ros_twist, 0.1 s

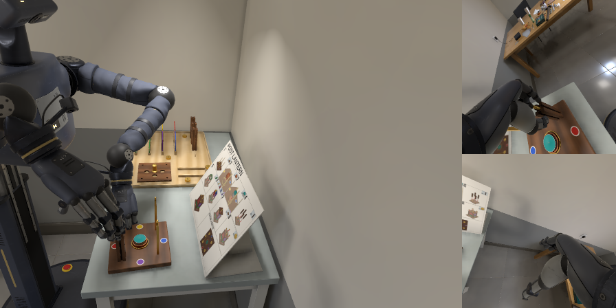R 400 -421 417, 0 0 -100, 97 -26 0, 96, tips 15 -12 123, 21 106 124, 4 106 125, -13 107 122, -28 104 102. L 351 -179 140, -1 2 -100, -29 96 2, 20, tips 15 -23 124, 15 -71 125, 6 -43 73, -10 -41 64, -22 -40 58. Base. Camera 614 -836 817, 5 87 -50, 99 1 11

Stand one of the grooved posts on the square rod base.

right_twist: {linear: {x: 0.000, y: 0.000, z: 0.000}, angular: {x: 0.00, y: 0.00, z: 0.00}}
right_gripper: {position: 0.096}
right_thumb: {thumb_x: 0.000, thumb_y: 0.000, thumb_z: 0.000}
right_index: {index_x: 0.000, index_y: 0.000, index_z: 0.000}
right_middle: {middle_x: 0.000, middle_y: 0.000, middle_z: 0.000}
right_ring: {ring_x: 0.000, ring_y: 0.000, ring_z: 0.000}
right_little: {little_x: 0.000, little_y: 0.000, little_z: 0.000}
left_twist: {linear: {x: -0.003, y: 0.000, z: 0.056}, angular: {x: 0.00, y: 0.00, z: 0.00}}
left_gripper: {position: 0.020}
left_thumb: {thumb_x: 0.000, thumb_y: 0.000, thumb_z: 0.000}
left_index: {index_x: 0.000, index_y: 0.000, index_z: 0.000}
left_middle: {middle_x: 0.000, middle_y: 0.000, middle_z: 0.000}
left_ring: {ring_x: 0.000, ring_y: 0.000, ring_z: 0.000}
left_little: {little_x: 0.000, little_y: 0.000, little_z: 0.000}
cmd_vel: {linear: {x: 0.000, y: 0.000}, angular: {z: 0.00}}
